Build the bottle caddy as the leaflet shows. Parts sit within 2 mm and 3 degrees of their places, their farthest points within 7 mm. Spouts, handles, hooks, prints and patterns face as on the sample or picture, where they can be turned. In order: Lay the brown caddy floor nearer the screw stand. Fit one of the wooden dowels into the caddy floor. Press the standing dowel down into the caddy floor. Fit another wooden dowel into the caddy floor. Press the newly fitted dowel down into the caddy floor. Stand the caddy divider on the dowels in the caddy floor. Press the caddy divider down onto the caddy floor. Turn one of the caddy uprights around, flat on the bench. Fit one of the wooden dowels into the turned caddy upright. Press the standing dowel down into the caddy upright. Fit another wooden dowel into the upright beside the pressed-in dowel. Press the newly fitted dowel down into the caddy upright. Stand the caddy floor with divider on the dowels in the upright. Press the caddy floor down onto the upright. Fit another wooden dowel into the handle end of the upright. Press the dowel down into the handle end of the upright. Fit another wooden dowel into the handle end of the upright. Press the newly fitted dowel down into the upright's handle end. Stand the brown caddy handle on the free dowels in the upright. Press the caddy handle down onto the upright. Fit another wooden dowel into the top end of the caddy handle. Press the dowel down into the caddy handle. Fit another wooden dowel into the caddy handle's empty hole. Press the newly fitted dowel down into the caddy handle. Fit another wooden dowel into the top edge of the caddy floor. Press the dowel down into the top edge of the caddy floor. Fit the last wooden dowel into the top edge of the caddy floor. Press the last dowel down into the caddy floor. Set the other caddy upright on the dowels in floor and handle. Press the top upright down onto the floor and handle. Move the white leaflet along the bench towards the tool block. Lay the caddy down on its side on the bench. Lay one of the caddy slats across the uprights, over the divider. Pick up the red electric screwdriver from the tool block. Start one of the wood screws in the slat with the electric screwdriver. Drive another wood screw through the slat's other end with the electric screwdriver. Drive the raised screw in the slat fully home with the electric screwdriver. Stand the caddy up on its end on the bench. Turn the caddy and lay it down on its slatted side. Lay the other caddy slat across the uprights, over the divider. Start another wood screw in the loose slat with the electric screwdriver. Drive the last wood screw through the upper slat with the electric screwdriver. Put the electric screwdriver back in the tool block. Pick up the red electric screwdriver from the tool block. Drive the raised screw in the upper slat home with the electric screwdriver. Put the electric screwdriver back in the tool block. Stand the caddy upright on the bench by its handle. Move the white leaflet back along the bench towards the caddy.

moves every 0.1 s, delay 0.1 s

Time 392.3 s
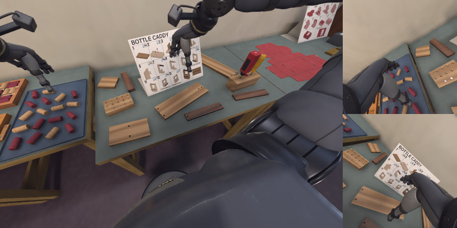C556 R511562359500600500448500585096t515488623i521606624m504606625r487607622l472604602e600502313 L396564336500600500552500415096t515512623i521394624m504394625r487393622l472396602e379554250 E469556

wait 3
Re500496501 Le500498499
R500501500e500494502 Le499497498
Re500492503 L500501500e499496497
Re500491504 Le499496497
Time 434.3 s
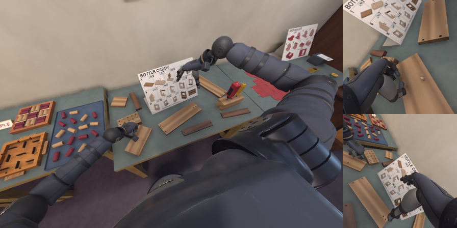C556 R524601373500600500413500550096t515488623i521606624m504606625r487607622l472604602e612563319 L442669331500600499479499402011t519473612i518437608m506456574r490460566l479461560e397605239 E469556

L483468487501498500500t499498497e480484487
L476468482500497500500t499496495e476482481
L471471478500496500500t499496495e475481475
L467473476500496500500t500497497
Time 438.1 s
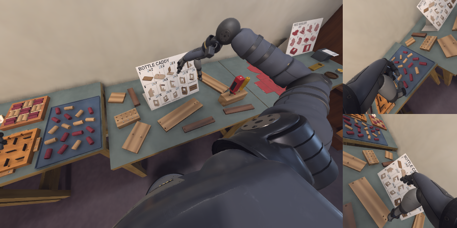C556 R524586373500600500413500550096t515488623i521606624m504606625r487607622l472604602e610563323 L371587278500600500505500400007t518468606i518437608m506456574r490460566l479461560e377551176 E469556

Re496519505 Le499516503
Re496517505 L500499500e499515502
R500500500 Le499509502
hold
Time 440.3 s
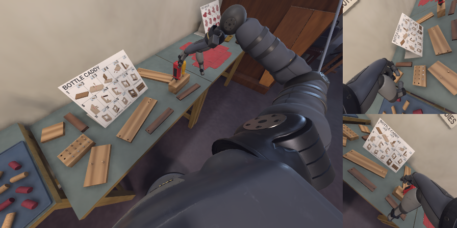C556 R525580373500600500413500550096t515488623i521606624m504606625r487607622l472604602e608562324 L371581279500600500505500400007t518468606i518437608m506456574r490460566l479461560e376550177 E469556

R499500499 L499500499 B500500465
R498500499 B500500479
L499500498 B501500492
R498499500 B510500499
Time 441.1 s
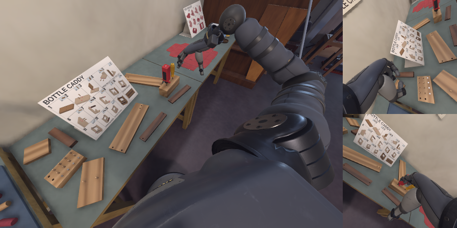C555 R524580373500600500413500550096t515488623i521606624m504606625r487607622l472604602e608563325 L371581278500600500505500400007t518468606i518437608m506456574r490460566l479461560e376550177 E469556

B555500500
B549500500
B538500500
B523500500
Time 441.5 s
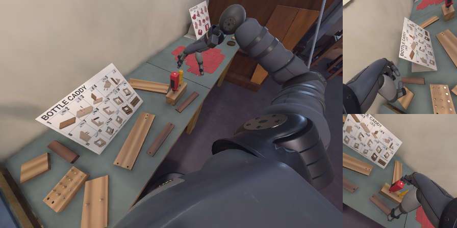C556 R524581373500600500413501550096t515488623i521606624m504606625r487607622l472604602e609563324 L371581278501600499505499400007t518468606i518437608m506456574r490460566l479461560e377550176 E469556

B508500497
B500500486
B498500467
R503500499 B499500450
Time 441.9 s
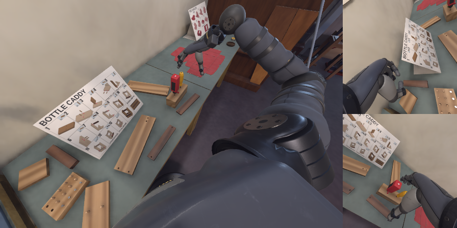C555 R524580374500600500413500550096t515488623i521606624m504606625r487607622l472604602e608563326 L371581278500600500505500400007t518468606i518437608m506456574r490460566l479461560e376550178 E469556

L501501504 B500500440
B500500438
R500500500 B500500444
B500500457
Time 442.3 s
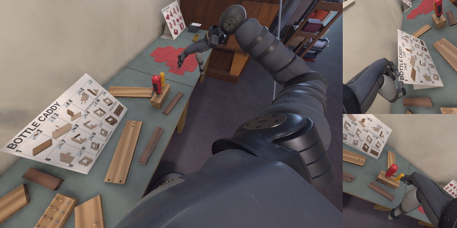C556 R525581373500600500413500550096t515488623i521606624m504606625r487607622l472604602e608563324 L371581278500600499505499400007t518468606i518437608m506456574r490460566l479461560e376550177 E469556

B500500475
R498500499
R497500500 L498501499
hold
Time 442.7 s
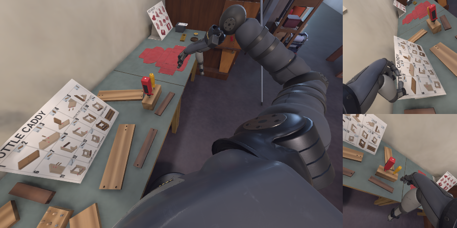C556 R524580373500600500413500550096t515488623i521606624m504606625r487607622l472604602e608563324 L371581278500600500505500400007t518468606i518437608m506456574r490460566l479461560e376550177 E469556

L500500499
R501500500
hold
hold
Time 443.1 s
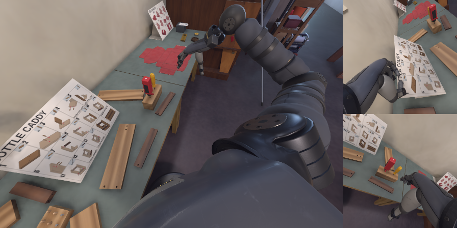C556 R524580373500600500413500550096t515488623i521606624m504606625r487607622l472604602e608563325 L371581278500600500505500400007t518468606i518437608m506456574r490460566l479461560e376550177 E469556

hold
hold
hold
E506500
E524498
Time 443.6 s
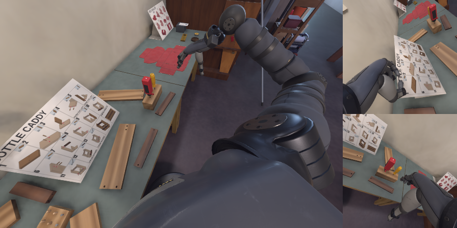C556 R525580373500600500414500550096t515488623i521606624m504606625r487607622l472604602e608563324 L371581279500600500505500400007t518468606i518437608m506456574r490460566l479461560e376550177 E469556

E554496
E587494
E617492
E639490
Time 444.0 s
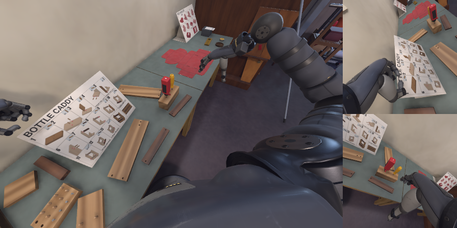C554 R565581360500600500433500574096t515488623i521606624m504606625r487607622l472604602e630563288 L390581316500600500474500403007t518468606i518437608m506456574r490460566l479461560e364550218 E486555

E651490
E651490
E639491
E617492
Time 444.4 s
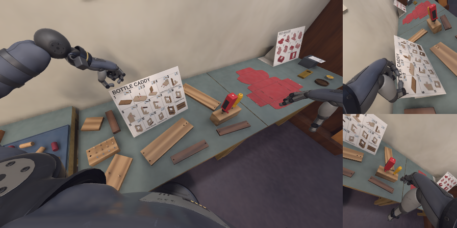C552 R626581298500600500490500599096t515488623i521606624m504606625r487607622l472604602e636564201 L459582367500600500422500437007t518468606i518437608m506456574r490460566l479461560e380551303 E523552

E585494
E550496
hold
hold
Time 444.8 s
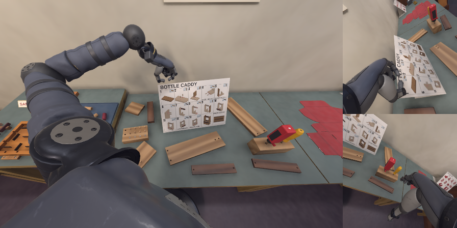C551 R639582259500600500519500598096t515488623i521606624m504606625r487607622l472604602e620564164 L499582373500600500407500463007t518468606i518437608m506456574r490460566l479461560e405551335 E540551

hold
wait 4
Lt500506505i499490505m499499505r500500502
Lt500527516i498471510m498486527r499499514l501501507
Lt498552511i498449504m497450540r496473543l499491532
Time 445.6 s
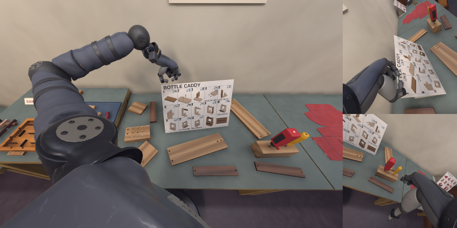C551 R639582258500600500520500598096t515488623i521606624m504606625r487607622l472604602e619564163 L500582373500600500407500464013t518471609i517431611m506456577r490460567l479461560e406551335 E540551

Lt495556497i501451496m498428530r494432544l494455544
Lt497541486i502464490m499432508r497415522l489419520
Lt496520487i503482492m501461495r500435496l492427495
Lt501507493i504492496m501481493r503470489
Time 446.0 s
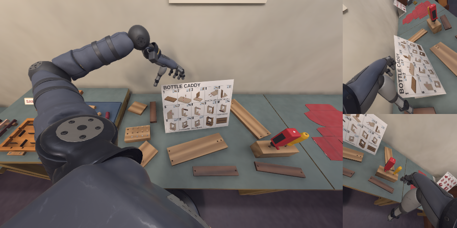C551 R639582258500600500520500598096t515488623i521606624m504606625r487607622l472604602e619564163 L500582373500600500407500464096t514532611i517375610m503382613r485387613l471401603e406551335 E540551

Lt501503497r502490494l501490491
L499500501t502496503i502505504m500503504r501504504l503506505
L497500504501498500500t501488509i501512510m500511510r500511509l502509508
L493500509501496501500i500512510m500512510r500512509l501508508
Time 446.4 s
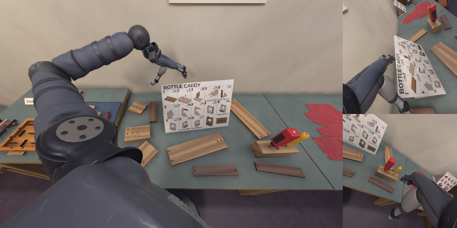C551 R639582258500600500520500598096t515488623i521606624m504606625r487607622l472604602e619564163 L500582373500600500407500463096t515534609i521373610m504373612r488373608l471383592e405551335 E540551

L485501514502493502500t500490507i500512509m500513509r500512508l500503503
L476503519503490502500t500494504i500507504m500506504r500504503l500504503
L468508521503487502500i500507504m500506503r500503503
L462513521503485502500t500497502r500503503
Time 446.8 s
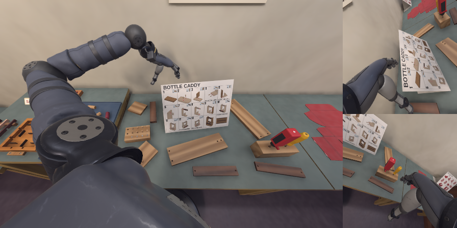C551 R639582258500600500520500598096t515488623i521606624m504606625r487607622l472604602e619564163 L492583380497600503412499452096t515521618i521387620m504387622r488385617l472390598e401549331 E540551

L460518519503484501500t500497502i500501500m500501500
L460523516503483501500t500501499i500503502m500502501
L463530515502483500500t500504498i501500500m500500501
L466534514502484500500t500498501i500500499m500499500r500501500
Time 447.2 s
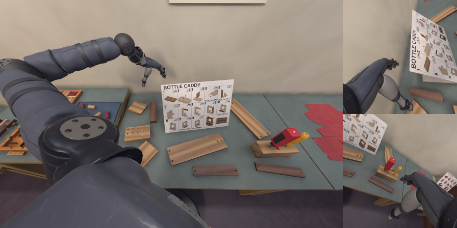C551 R639582258500600500520500598096t515488623i521606624m504606625r487607622l472604602e619564163 L475592388494600506426500432096t515519619i521389622m504389623r488388619l472392599e395542322 E540551

L470538513501486499500i500500499m500499500
L473541511501487499500
L475544508501489499500m500501500
L477545505501490499500
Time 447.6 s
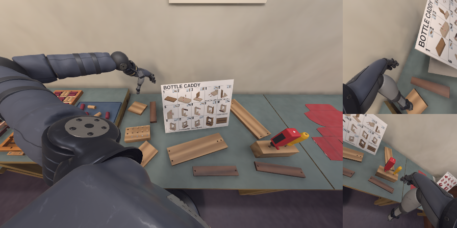C551 R639582258500600500520500598096t515488623i521606624m504606625r487607622l472604602e619564163 L462609393495600506442502419096t515517621i521390621m504388623r488389619l472392599e393540319 E540551

L478546504501491498500
L479547503501492498500
L480548502500493498500
L481547501500494498500
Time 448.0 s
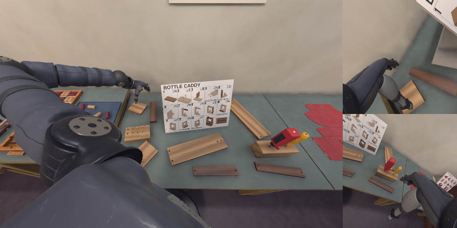C551 R639582258500600500520500598096t515488623i521606624m504606625r487607622l472604602e619564163 L453629395497600506453504412096t515516621i521390621m504389623r488389619l472392599e395542322 E540551

L483542501501494498500
L487534500501495499500
L491523500500497499500
L494513500500498500500
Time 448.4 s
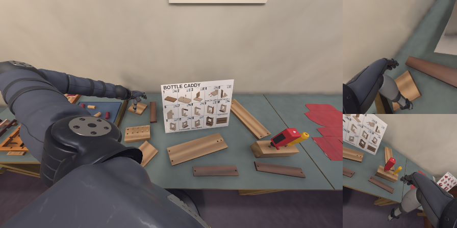C551 R639582258500600500520500598096t515488623i521606624m504606625r487607622l472604602e619564163 L447646395499600506460505409096t515516621i521390621m504389623r488389619l472392599e397547325 E540551

hold
L500501500
hold
hold
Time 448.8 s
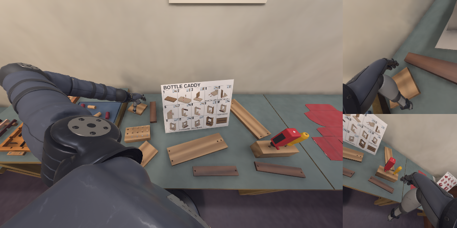C551 R639582258500600500520500598096t515488623i521606624m504606625r487607622l472604602e619564163 L446648395499600506461505408096t515516621i521390621m504389623r488389619l472392599e397548326 E540551

hold
L499503501
L499507501
L499511502
L499513502500499499500
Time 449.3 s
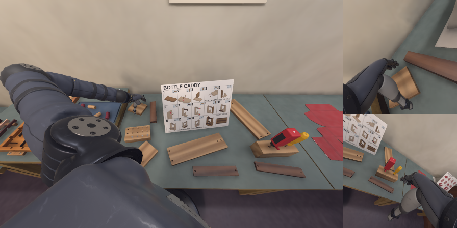C551 R639582258500600500520500598096t515488623i521606624m504606625r487607622l472604602e619564163 L445651396499600506461505408096t515516621i521390621m504389623r488389619l472392599e398549327 E540551

L500514501
L500512500500500500500
L501510499
L500507500
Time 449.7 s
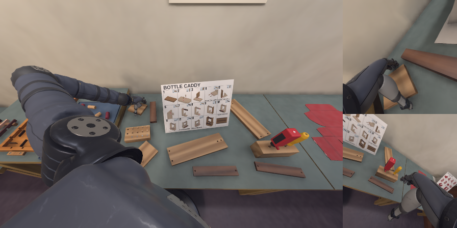C551 R639582258500600500520500598096t515488623i521606624m504606625r487607622l472604602e619564163 L445656396499600506461505408096t515516621i521390621m504389623r488389619l472392599e400552329 E540551

hold
hold
hold
Lt500492503i500506503m500508502r500509502l501507505
L500500500t500489503i500509504m500512502r500512502l501510506
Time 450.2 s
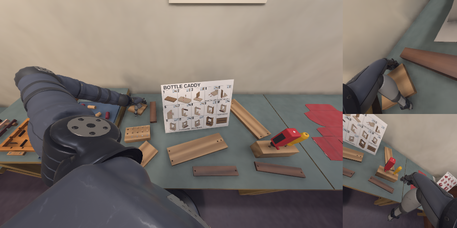C551 R639582258500600500520500598096t515488623i521606624m504606625r487607622l472604602e619564163 L445657396499600506461505408096t515515621i521391622m504391623r488391620l472393600e400552329 E540551

Lt500490503i500509503m500511502
Lt500493502i500508502m500507501r500503501l500508504
Lt500505498i500507500m500501500r500499500
Lt500492502i500508502m500504501r500503501
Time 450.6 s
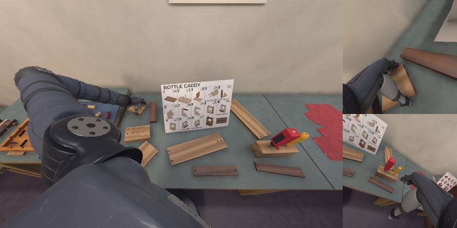C551 R639582258500600500520500598096t515488623i521606624m504606625r487607622l472604602e619564163 L445657396499600506461505408096t515512623i521400625m504400625r488399622l473406607e400552329 E540551

Lt500476503i500513502m500508500
Lt501460502i499518502m500511500r500505501
Lt501462502i499518502m500510500
Lt501457503i499525500m500517499r500504500l500503501
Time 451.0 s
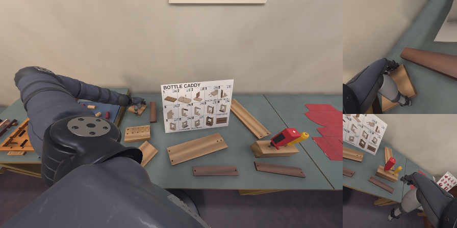C551 R639582258500600500520500598096t515488623i521606624m504606625r487607622l472604602e619564163 L445657396499600506461505408093t515509623i521402625m504401625r488401622l472406608e400552330 E540551

Ll500504501
Lr500505501
Li500524500r500505501
L500499501
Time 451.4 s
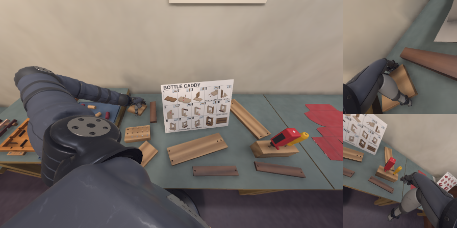C551 R639582258500600500520500598096t515488623i521606624m504606625r487607622l472604602e619564163 L445657396499600506461505408093t515511623i521403625m504402625r487401622l473414610e400552329 E540551

L500497501
L500491501
L500484500
L501477499500497500500
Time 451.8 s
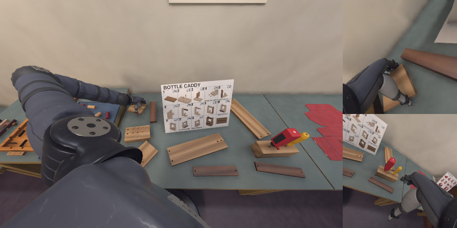C551 R639582257500600500520500598096t515488623i521606624m504606625r487607622l472604602e619564162 L445654396499600506461505408093t516510623i521402625m504402625r487401622l473414610e399550327 E540551

L504472497498494500500
L508469494495491500500e492491490
L514468489493488499500
L520468482492487499500
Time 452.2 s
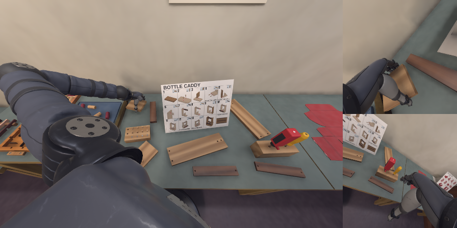C551 R639582258500600500520500598096t515488623i521606624m504606625r487607622l472604602e619564163 L449641393499600500474499404093t516510623i521402625m504402625r487401622l473414610e395546323 E540551

L524469476491488498500
L526471471490492497500
L525474468489496497500
L521480468488501497500t499457503r501504500
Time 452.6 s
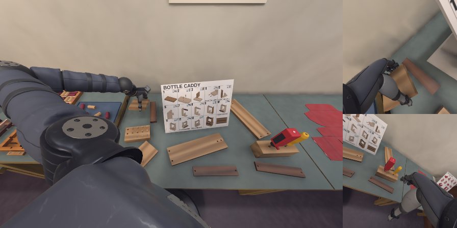C551 R639582258500600500520500598096t515488623i521606624m504606625r487607622l472604602e619564163 L459629381504599486486486402093t516510623i521402625m504402625r487401622l473414610e394544321 E540551

L516486470488507497500
L509491474488511498500
L504495477487512498500
L501498481487513499500
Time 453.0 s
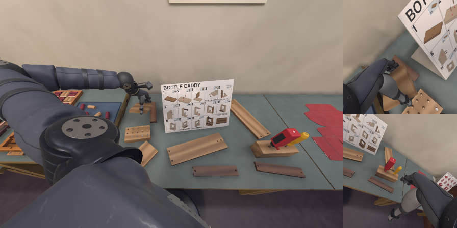C551 R639582258500600500520500598096t515488623i521606624m504606625r487607622l472604602e619564163 L464624368504594467473470409094t515511623i521402625m504402625r488401622l473414610e393542319 E540551

L499499483487513499500
L498500484486512500500
L498499485485510500500
L499498484484508499500
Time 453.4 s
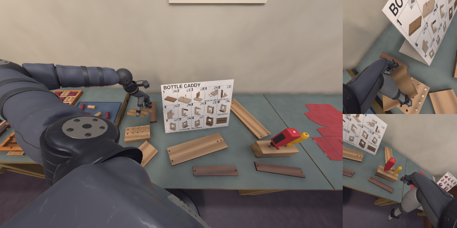C551 R639582258500600500520500598096t515488623i521606624m504606625r487607622l472604602e619564163 L463624360497586449457452423094t515511623i521402625m504402625r488401622l473413610e394543321 E540551

L500497483483507499500
L500496482482505498500
L501496480482504497500
L501496478483504496500t500458503r500505501
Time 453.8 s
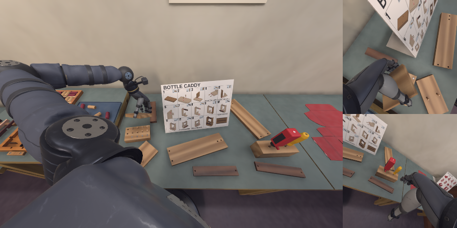C551 R639582258500600500520500598096t515488623i521606624m504606625r487607622l472604602e619564163 L463622352495570429450436441094t515511623i521402625m504402625r488401622l473413610e395545323 E540551

L501496477483504495500
L500496476484504493500
L499497475485505491500
L499498475486506491500
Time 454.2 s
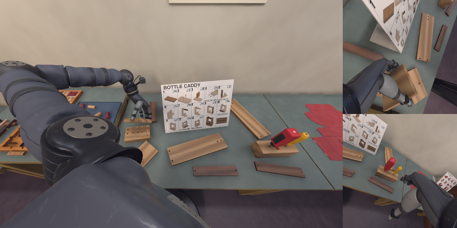C551 R639582258500600500520500598096t515488623i521606624m504606625r487607622l472604602e619564163 L463620341495552415439431461094t515511623i521402625m504402625r488401622l473413610e396546324 E540551

L499499475487507490500
L499500475487509489500
L499500475488509489500
L499500476488509489500
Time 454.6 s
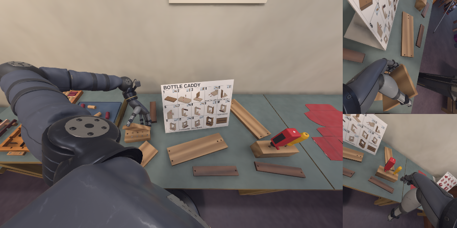C551 R639582258500600500520500598096t515488623i521606624m504606625r487607622l472604602e619564163 L463619330491536407425436482094t515511623i521403625m504402625r488401622l473413610e397547326 E540551

L498501477489510489500
L498501478489511489500
L499502479490511490500
L500502481490511490500
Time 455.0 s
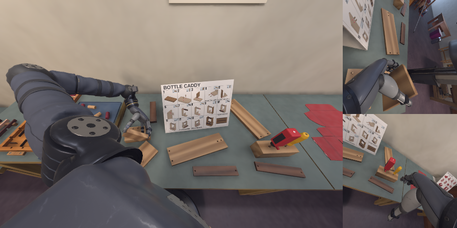C551 R639582258500600500520500598096t515488623i521606624m504606625r487607622l472604602e619564163 L462619320481523404415448504094t515511623i521403625m504402625r488401622l473413610e399551329 E540551

L500503482490511489500
L499503483490511489500t501458503
L499503484490511490500
L500504486490512490500
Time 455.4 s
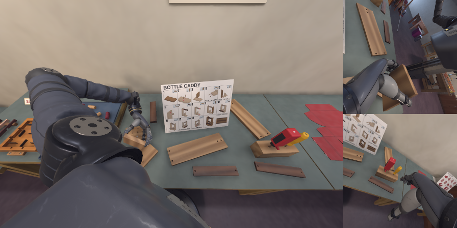C551 R639582258500600500520500598096t515488623i521606624m504606625r487607622l472604602e619564163 L461620313468512406410464526094t515511623i521403625m504402625r488401622l473412610e404557333 E540551

L501504488491512490500
L501504489491512490500e517515513
L501505490491512489500e518516512
L501505493492512490500e518517511
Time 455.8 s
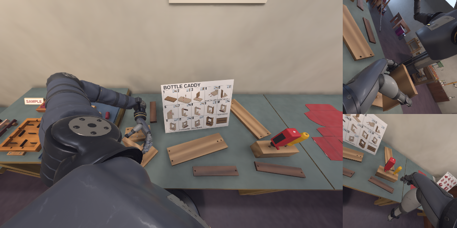C551 R639582258500600500520500598096t515488623i521606624m504606625r487607622l472604602e619564163 L461622308453506412413484546094t515511623i521403625m504402625r488401622l473412610e411564338 E540551

L500507494492511491500
L501507496493509492500
L501508497495507495500
L500508498498505497500
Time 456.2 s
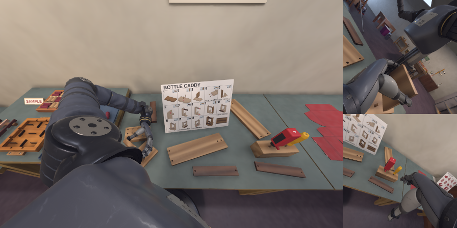C551 R639581258500600500520500598096t515488623i521606624m504606625r487607622l472604602e619564163 L460625307442503419419498558094t515511623i521403625m504402625r488401622l473412610e417570342 E540551

L500506499t502459503
L500503500
L500501500
hold
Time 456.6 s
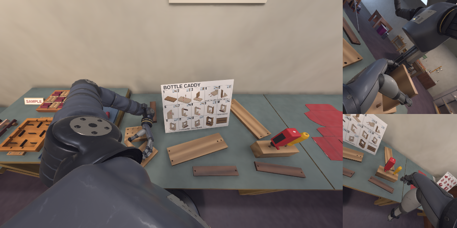C551 R639581258500600500520500598096t515488623i521606624m504606625r487607622l472604602e619564163 L460627306440504420420499560093t516511623i521403625m504402625r488401622l473412609e419572342 E540551

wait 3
L500501500
L500503499499501499500
L500505498499502499500
L501506498500502499500
L501505499t500459503i499525501
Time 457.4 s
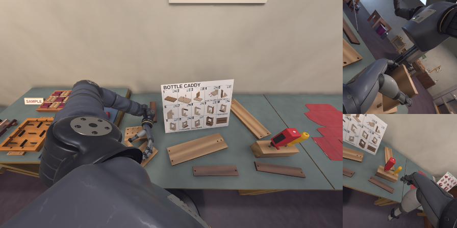C551 R639581258500600500520500598096t515488623i521606624m504606625r487607622l472604602e619564163 L460628306439504421421501561093t516511623i521403625m504402625r488401622l473412609e420574342 E540551

L500503500
hold
hold
hold
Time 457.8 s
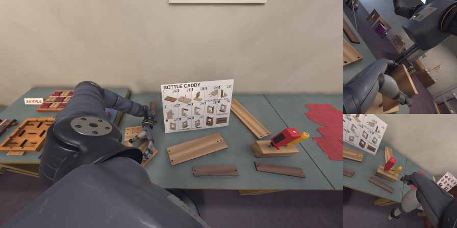C551 R639581258500600500520500598096t515488623i521606624m504606625r487607622l472604602e619564163 L460629306438504421421501562093t516511623i520402625m504402625r488401622l473412609e421574342 E540551

L500500500
Lt499460503i500525501m501516499
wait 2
L500501499500501499500
L500503499
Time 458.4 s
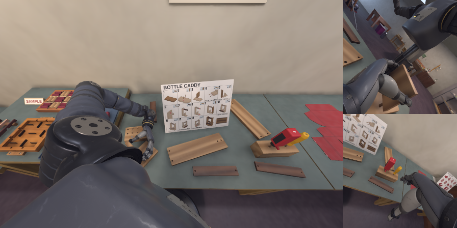C551 R639581258500600500520500598096t515488623i521606624m504606625r487607622l472604602e619564163 L460630306438505422422501562093t515511623i521403625m504402625r488401622l473412609e421574342 E540551

L500504500
L500504500
L500504500
L500505500
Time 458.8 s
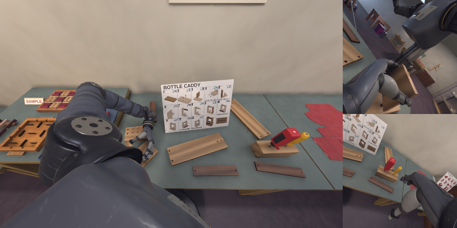C551 R639581258500600500520500598096t515488623i521606624m504606625r487607622l472604602e619564163 L460631306438505422422501562094t516511623i521403625m504402625r488402622l473412609e422575343 E540551

L500505500
L500505500
L499506500
L499506500t495460503
